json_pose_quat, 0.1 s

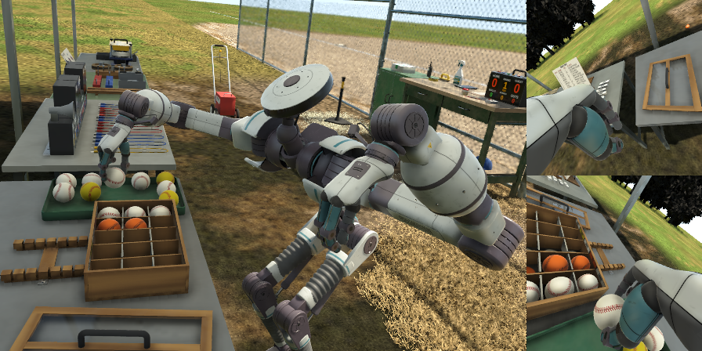R 659 -331 158, 0 0 -100, 92 39 0, 43, tips 21 14 153, 21 101 154, 9 56 78. L 535 594 339, -1 1 -100, -99 -13 0, 15, tips 21 -40 154, 34 -75 155, 9 -75 155. Base. Camera 1147 1118 756, -58 -73 -36, -80 59 10
{"right": {"position": [0.659, -0.331, 0.158], "rotation": [0.001, -0.552, -0.834, 0.000], "gripper": 0.043, "thumb": [0.021, 0.014, 0.153], "index": [0.021, 0.101, 0.154], "middle": [0.009, 0.056, 0.078]}, "left": {"position": [0.535, 0.594, 0.339], "rotation": [0.002, -0.753, 0.658, 0.005], "gripper": 0.015, "thumb": [0.021, -0.040, 0.154], "index": [0.034, -0.075, 0.155], "middle": [0.009, -0.075, 0.155]}, "base": [0.000, 0.000, 0.000]}

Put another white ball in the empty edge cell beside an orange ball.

{"right": {"position": [0.680, -0.282, 0.159], "rotation": [0.001, -0.522, -0.853, -0.002], "gripper": 0.028, "thumb": [0.022, 0.027, 0.152], "index": [0.022, 0.089, 0.154]}, "left": {"position": [0.534, 0.594, 0.340]}}
